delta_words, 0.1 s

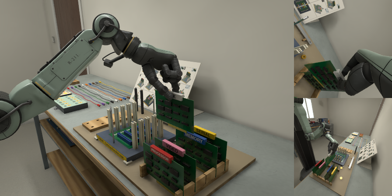R 68 196 625, 40 82 -41, 80 -10 59, 0, tips 19 43 148, 22 69 150, 8 53 76, -14 51 68. Base. Camera 447, -1 32 95, 100 4 0

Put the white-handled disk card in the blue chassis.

R left 21 up 13 away 49 tipaway 0t502512496i503487495m500500500r500501500 B500500500
